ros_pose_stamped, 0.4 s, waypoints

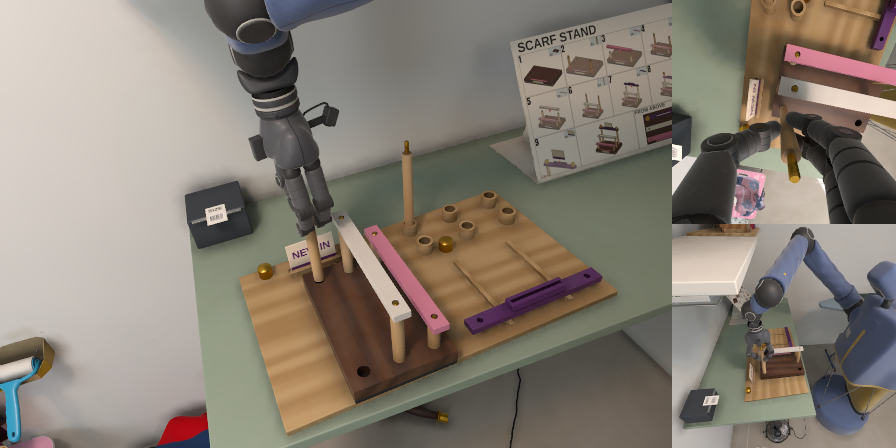R 671 194 178, -3 -4 -100, -95 -30 4, 5, tips 0 -15 176, 15 11 178, -15 14 178. Base. Camera 90 203 607, 78 -7 -62, -19 -97 -12
pose: {position: {x: 0.6710, y: 0.1945, z: 0.1775}, orientation: {x: 0.805, y: -0.593, z: 0.000, w: 0.027}}
gripper: {position: 0.0047}
thumb: {thumb_x: 0.0000, thumb_y: -0.0147, thumb_z: 0.1760}
index: {index_x: 0.0152, index_y: 0.0111, index_z: 0.1779}
middle: {middle_x: -0.0152, middle_y: 0.0138, middle_z: 0.1779}
base: {forward: 0.0000, left: 0.0000, turn_left: 0.000}

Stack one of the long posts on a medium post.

pose: {position: {x: 0.6710, y: 0.1940, z: 0.1689}, orientation: {x: 0.805, y: -0.593, z: 0.000, w: 0.026}}
gripper: {position: 0.0000}
thumb: {thumb_x: 0.0000, thumb_y: -0.0097, thumb_z: 0.1741}
index: {index_x: 0.0152, index_y: 0.0080, index_z: 0.1767}
middle: {middle_x: -0.0152, middle_y: 0.0083, middle_z: 0.1761}
base: {forward: -0.0001, left: 0.0000, turn_left: 0.000}
